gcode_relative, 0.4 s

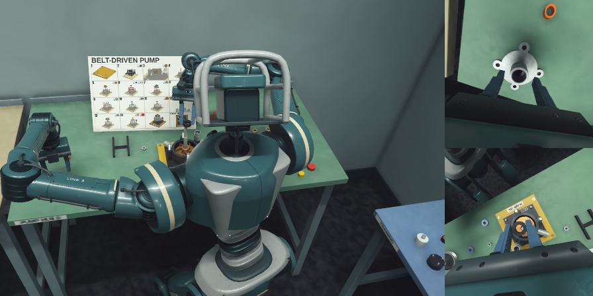R 394 -65 200, -39 27 -88, 57 82 0, 29. L 493 381 83, 1 0 -100, -16 -99 0, 59. Base. Camera -550 465 1082, 59 -44 -68, -54 -84 7

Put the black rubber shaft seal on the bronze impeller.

T1 G91 G1 X1.8 Y2.5 Z-4.5 A0.0 B0.0 C0.0 S18.7
